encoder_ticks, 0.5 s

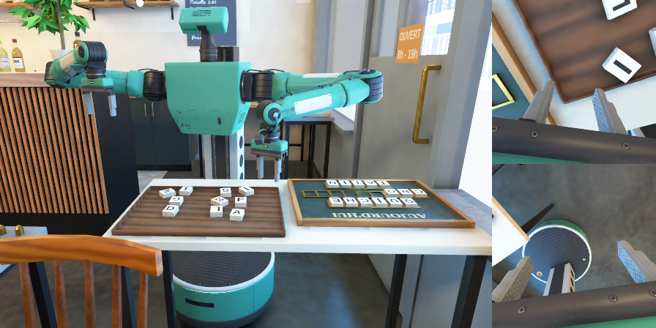R joints 108 70 -84 133 -69 102 -104, 387 -299 255, 0 0 -100, -18 -98 0, 110. L joints 101 74 -111 131 85 -80 39, 416 336 68, 0 1 -100, -31 -95 -1, 51. Torso joints 566. Base. Camera 1423 530 429, -92 -25 -30, -26 97 -1
3282,2845,1090,3559,1259,3211,864,110,3197,2888,782,3540,3011,1137,2493,51,566,0,0,2048

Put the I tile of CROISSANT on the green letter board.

3281,2846,1090,3561,1258,3210,864,110,3153,2748,794,3534,2989,1170,2376,51,568,0,0,2048
